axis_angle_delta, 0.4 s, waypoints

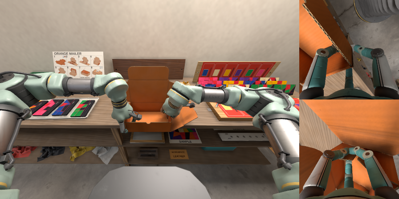R 521 -108 46, 48 1 -87, -77 48 -42, 0, tips 0 -5 145, 5 3 145, -9 4 146. L 428 116 37, 0 -4 -100, -100 -1 0, 28, tips 0 22 146, 19 -11 146, -19 -11 147. Base. Head 0 37. Camera 112 0 452, 79 0 -61, 0 -100 0

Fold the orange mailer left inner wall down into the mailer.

right position: 0.0 0.0 -0.1; rotation: -0.45 0.60 -0.66 0.2; gripper: 4.4; thumb: 0.0 2.8 -2.2; index: -3.5 -1.9 -3.6; middle: 3.8 -2.1 -3.9
left position: 1.1 0.0 6.8; rotation: -0.24 0.10 0.97 4.3; gripper: 2.8; thumb: 0.0 -0.1 0.0; index: 0.0 0.0 0.0; middle: 0.0 0.1 0.0
base: 0.0 0.0 0.0
head: -0.1 0.0
